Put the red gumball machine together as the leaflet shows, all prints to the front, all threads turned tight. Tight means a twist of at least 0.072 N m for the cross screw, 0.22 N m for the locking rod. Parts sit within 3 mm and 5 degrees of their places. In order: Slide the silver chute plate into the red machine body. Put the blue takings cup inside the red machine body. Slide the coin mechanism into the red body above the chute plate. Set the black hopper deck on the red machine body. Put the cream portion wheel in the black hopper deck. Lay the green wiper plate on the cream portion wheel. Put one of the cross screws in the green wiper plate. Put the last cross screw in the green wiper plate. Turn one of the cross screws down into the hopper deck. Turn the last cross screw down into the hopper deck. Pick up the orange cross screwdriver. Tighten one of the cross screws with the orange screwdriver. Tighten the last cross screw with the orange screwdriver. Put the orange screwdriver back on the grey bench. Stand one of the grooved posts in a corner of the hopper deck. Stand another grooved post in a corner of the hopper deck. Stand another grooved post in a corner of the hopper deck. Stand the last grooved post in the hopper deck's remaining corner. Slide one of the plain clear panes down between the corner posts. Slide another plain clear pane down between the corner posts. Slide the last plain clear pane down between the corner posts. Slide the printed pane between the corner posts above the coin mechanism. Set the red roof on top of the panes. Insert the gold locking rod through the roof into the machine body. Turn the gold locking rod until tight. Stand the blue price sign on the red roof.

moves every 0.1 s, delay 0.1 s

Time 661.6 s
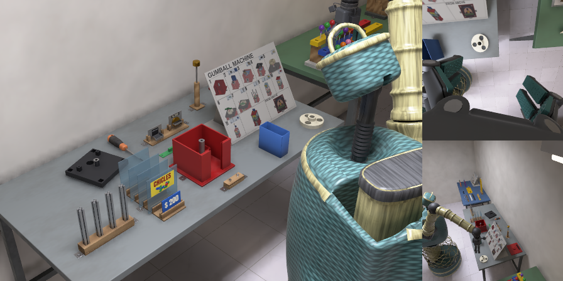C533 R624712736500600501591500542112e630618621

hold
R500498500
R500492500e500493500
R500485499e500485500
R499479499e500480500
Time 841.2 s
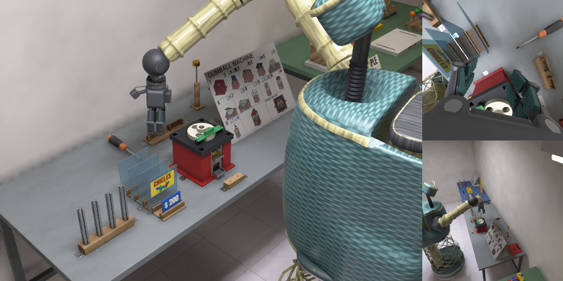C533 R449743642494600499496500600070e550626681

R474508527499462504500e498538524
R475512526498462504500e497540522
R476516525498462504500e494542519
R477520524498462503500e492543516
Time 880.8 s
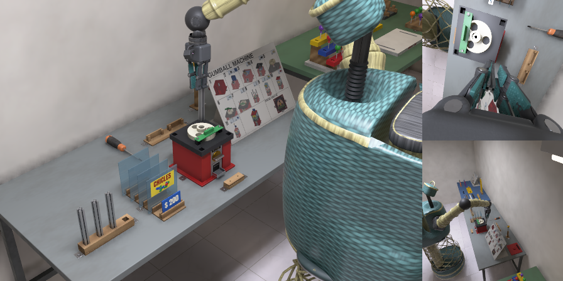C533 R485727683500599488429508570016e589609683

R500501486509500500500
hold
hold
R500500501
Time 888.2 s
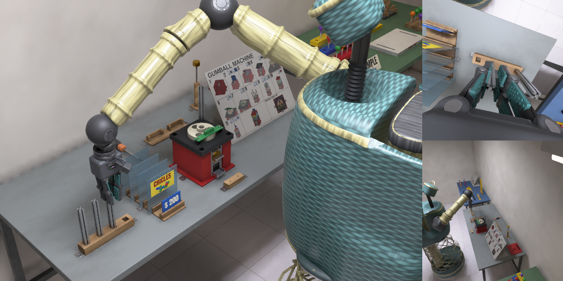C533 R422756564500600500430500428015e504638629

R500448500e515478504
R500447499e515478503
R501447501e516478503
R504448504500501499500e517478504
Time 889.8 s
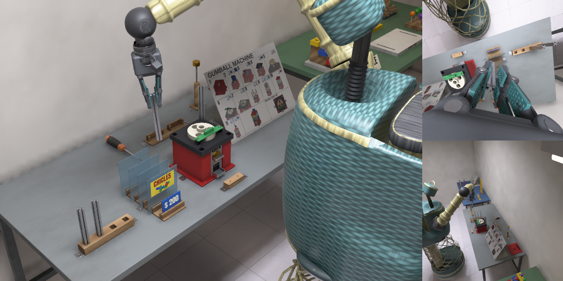C533 R456695603510599492402508482015e554602657

R533482538498518497500e544494522
R534483538498518496500e544497522
R534487539498518497500
R534491539497518497500
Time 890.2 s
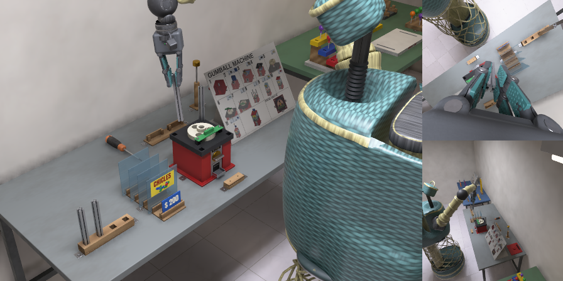C533 R471687619511598486401512509015e574599667

R534495540497518497500
R535498541497518498500
R535500541497518498500
R535500540497517498500
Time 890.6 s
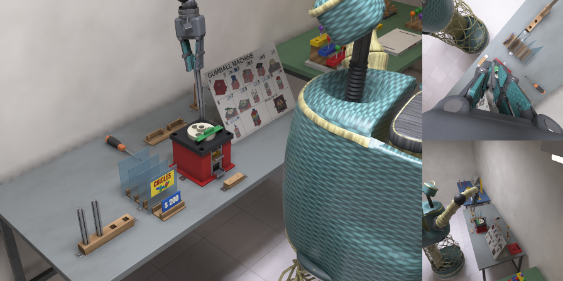C533 R486684637508597478408516535015e595599675

R535500540497517498500e547511516
R534502539497518498500e546513515
R530509536498517499500e541514513
R525519530498514499500
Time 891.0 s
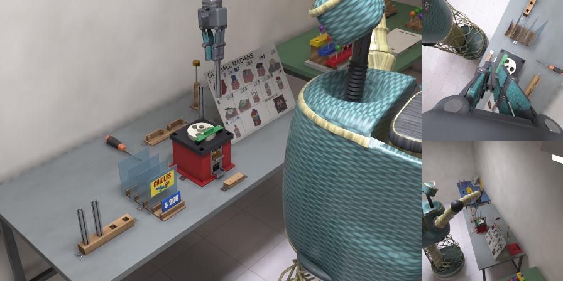C533 R501684655503596471421520557015e617604682

R516533519499508499500
R507545509500503499500
R502551503
R500552500
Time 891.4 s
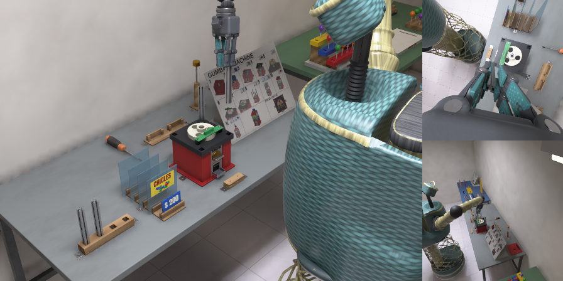C533 R509698664500595468429522567015e625610687

R500548499e487513512
R500542500
R500531500
R500519499
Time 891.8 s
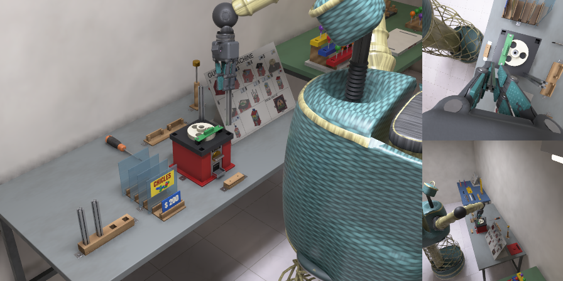C533 R509720664500595469429523567015e618616692

R500508499
R500502499
hold
hold
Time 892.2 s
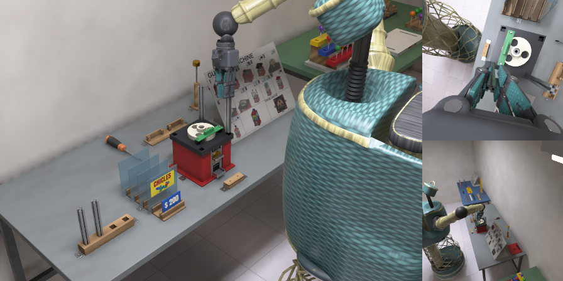C533 R509725664500595469429522567015e616617693

hold
R500499500
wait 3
R500501500
R500503501501499500500
R500503501
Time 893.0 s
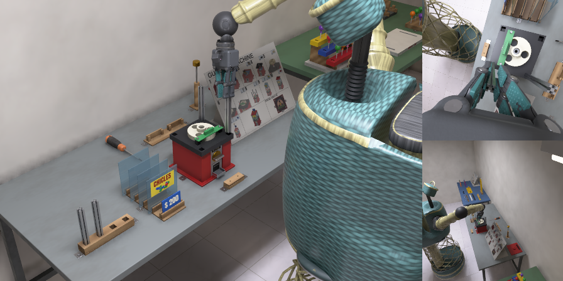C533 R509725664500595469429522567015e616617693

R499503500
R500503500
R500503500
R500502500
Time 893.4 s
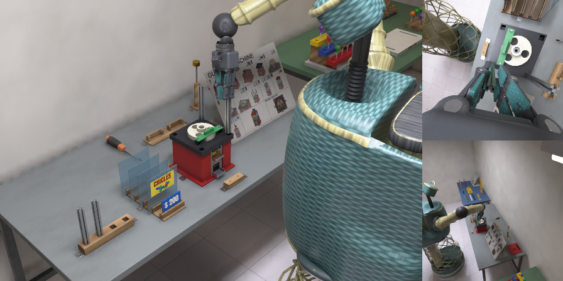C533 R509727665500595470429522567015e615617694

R500500501
R500500503
R500500503501500500500
R499499497505500500500
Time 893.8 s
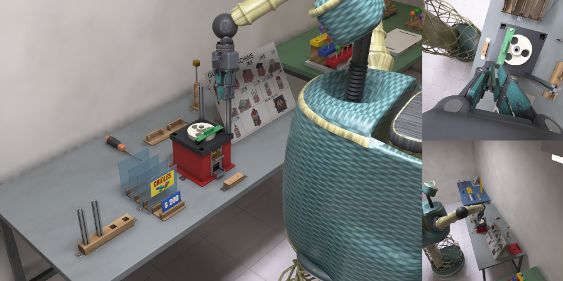C533 R509727665501595469429522567015e616618694

R499498490510500500500
R499498483514500500500
R500499479516500500500
R500501478516500500500
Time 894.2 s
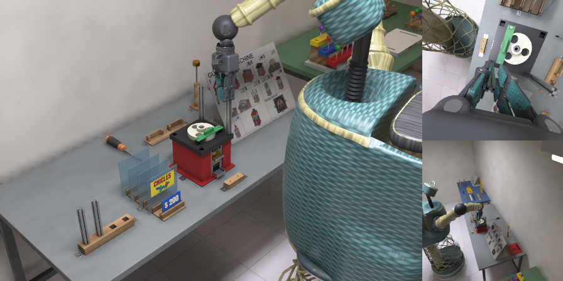C533 R509727662501598481429514569016e611609687

R500503479514500500500e475468462
R500502487509500500500e485482477
Re496494493
hold
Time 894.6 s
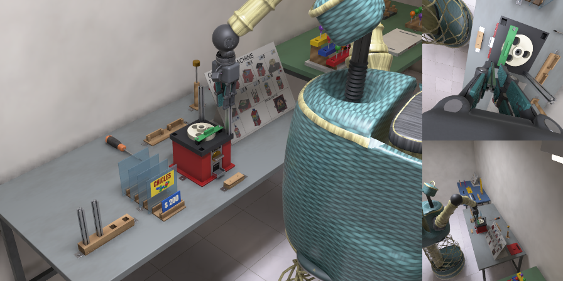C533 R509728653501600502429499570015e601595671

hold
hold
R499499498500499500500
R500501499
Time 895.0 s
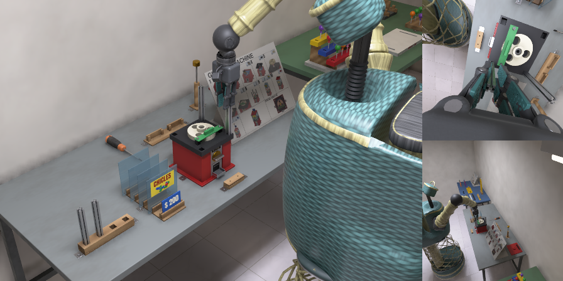C533 R509728654501600501429499570015e601596671

R501506501
R501508502
R500506501
R500503500
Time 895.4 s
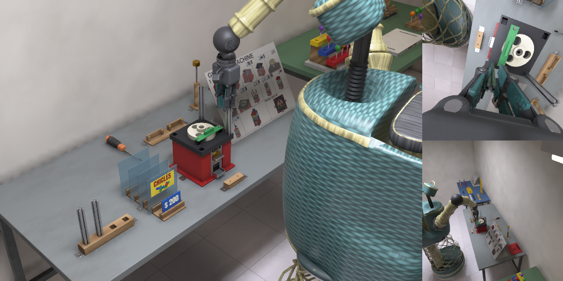C533 R509730654500600501428500570015e601596672

hold
hold
R500502500500500500512
R500499500
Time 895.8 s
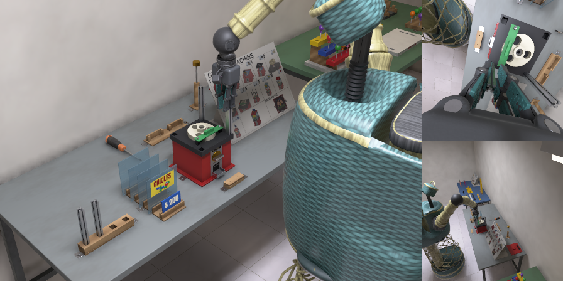C533 R509730654500600501428500570015e600596672

R500490499
R500478499
R500470499
R500467500
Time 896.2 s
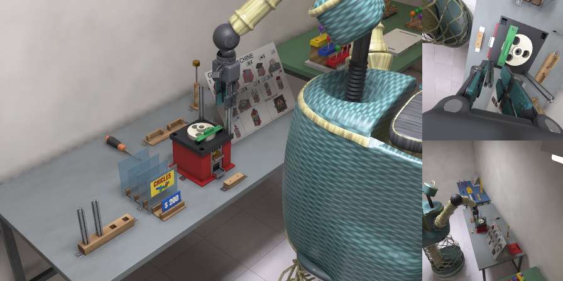C533 R509726654500600501428499570028e604595671

R499473500
R499482499
R499491500
hold
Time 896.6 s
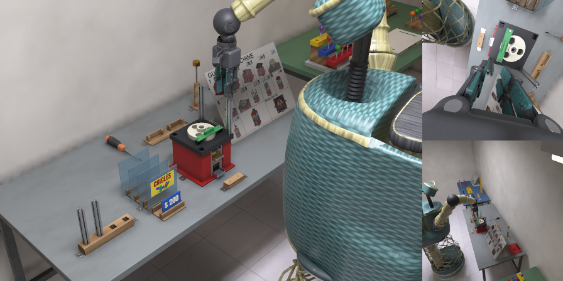C533 R509714654500600501428499570028e610593669

hold
hold
R500500499 B500500502
B500500512
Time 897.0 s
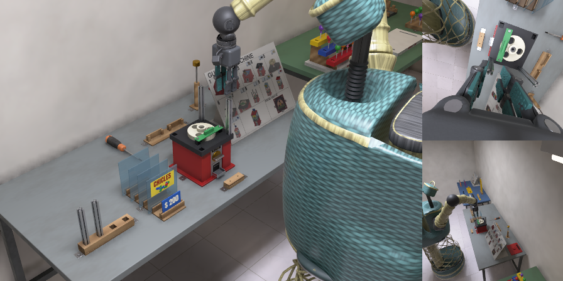C533 R509714654500600501428499570028e611593669

B500500528
R498500499 B500500543
B500500550
B500500546
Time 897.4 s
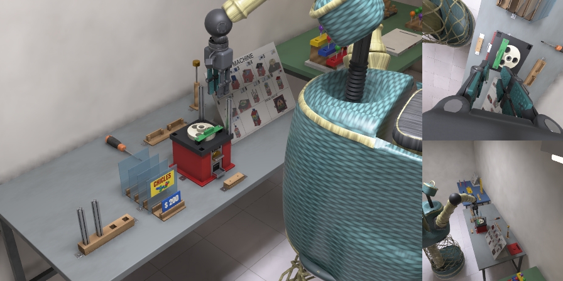C533 R500713647500600501423499564028e600593670

B500500532
R501500500 B500500514
R502500501
hold
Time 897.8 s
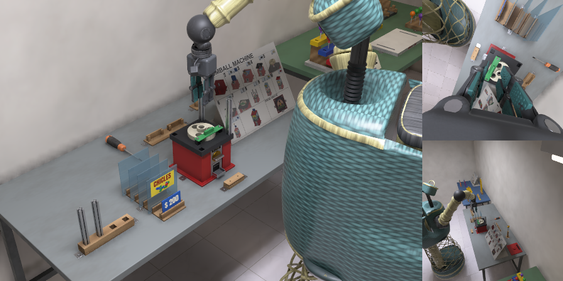C533 R489714637500600501417500556028e587593669

hold
hold
R493501492500496500512
R485503483500492500500
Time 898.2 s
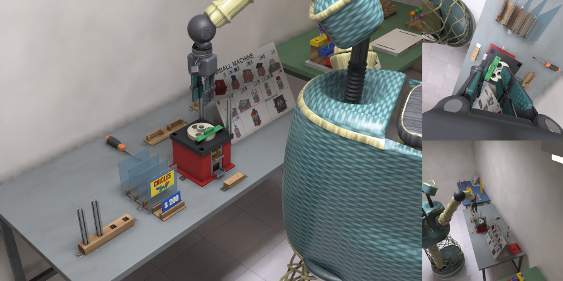C533 R490714637500600501417499556028e586593669

R476505474500489500500
R470507468500485500500
R467508464500483500500
R466510463500483500500e453510491
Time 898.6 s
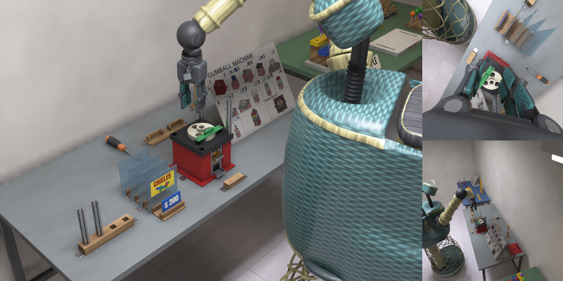C533 R480716627500600501409500541040e574594666

R465512463499482500500
R466515464499482501500
R467516464499482501500
R467516463499482501500
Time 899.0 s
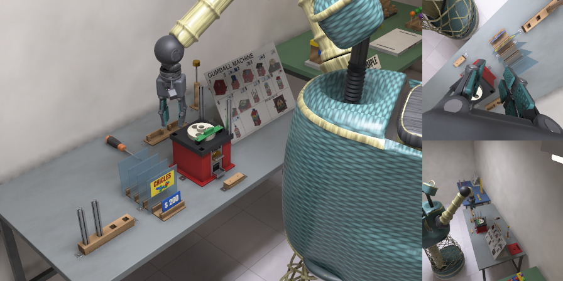C533 R463722609500600501401500512040e548600659

R466517463499482501500
R466518464500482500500e456521485
R466518464500483500500
R466517464499483501500
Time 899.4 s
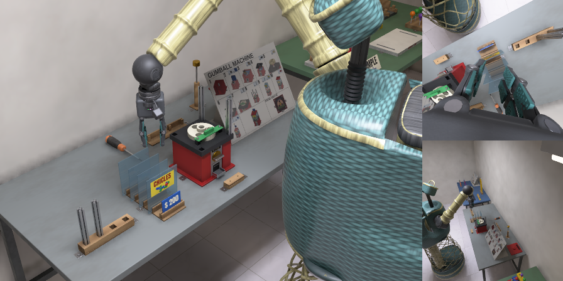C533 R451729595501600501401501488040e532606654

R467517464499482501500
R467517465499482501500
R467517464500482501500e464528481
R466517464500482501500e464529479
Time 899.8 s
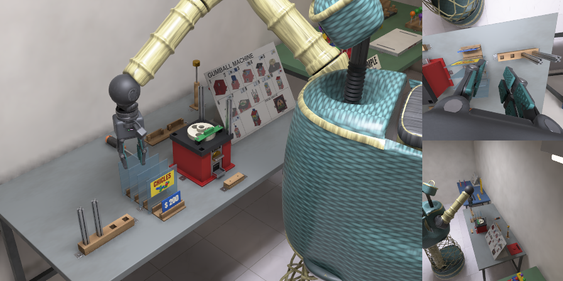C533 R436736579501600500407501462040e515617645

R466518464499483501500e466529477
R467517465500483501500e469529475
R471516469500484501500
R475513473500486501500
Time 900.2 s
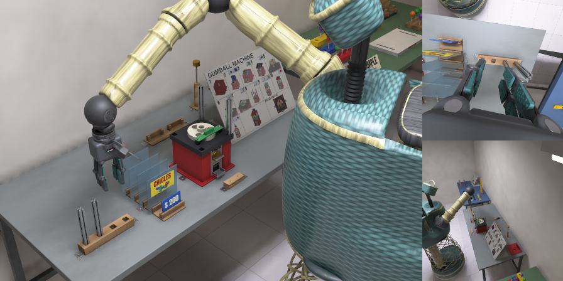C533 R421744563501600501421501439040e500630635

R484512483500491501500
R492510491499496501500
R497506497
hold
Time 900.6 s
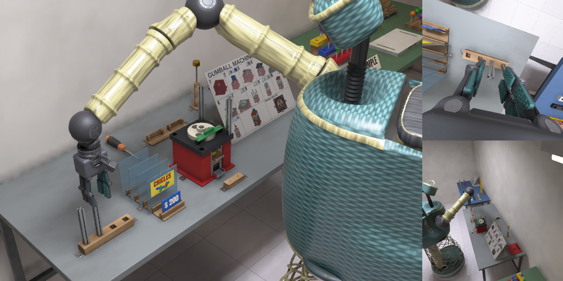C533 R414750555500600500430501428040e492638628

hold
hold
hold
hold
hold
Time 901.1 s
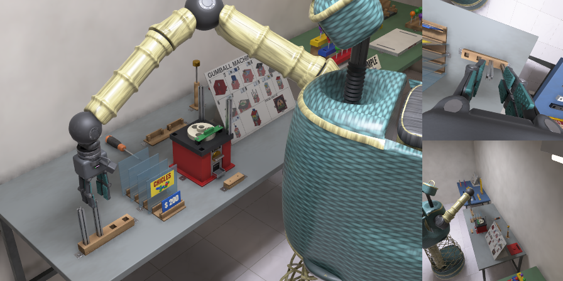C533 R413750554500600500430500428040e492638628

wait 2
R500507502501500500488
R500515503
R500520502
R500520501
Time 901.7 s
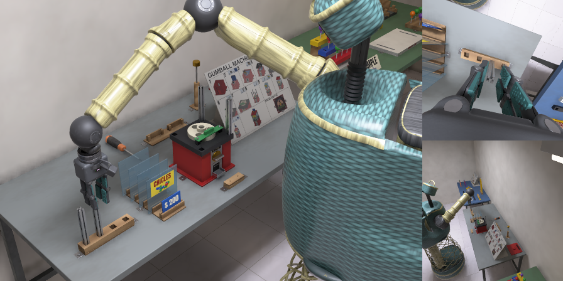C533 R413754555500600501430500428028e492640628

R500516500
R500511500
R500506500
Re499504503
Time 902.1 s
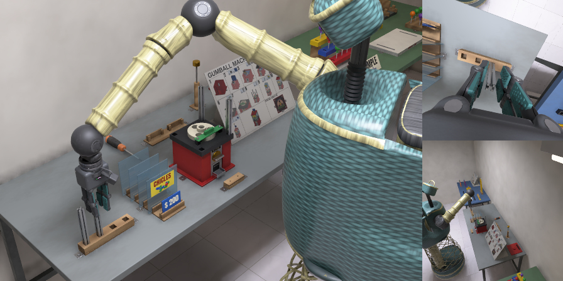C533 R413761556500600501430500428028e490643627

hold
R501500500500500500472
hold
R500499499
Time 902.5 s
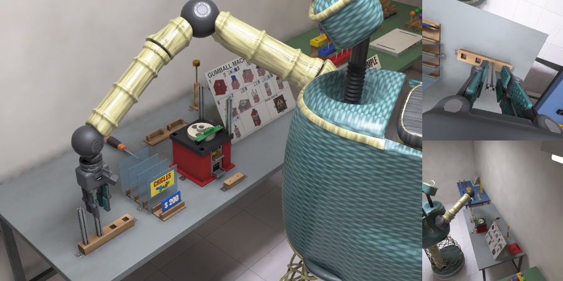C533 R413761556500600501430500428020e489644628

hold
hold
hold
R500489500
R500477500
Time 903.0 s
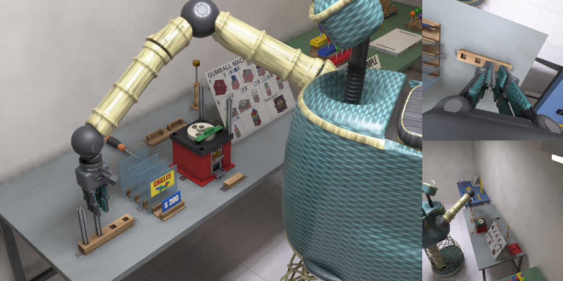C533 R413761555500600501430500428015e489644627

R500463500
R500454500
R500449500e513479506
R500448500
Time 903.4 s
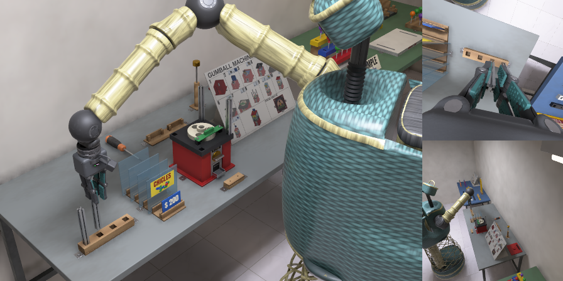C533 R413746556499600501430500428015e494636628

R500448501
R502449504500501499500
R507454514500506498500
R512462526500511498500e521482519
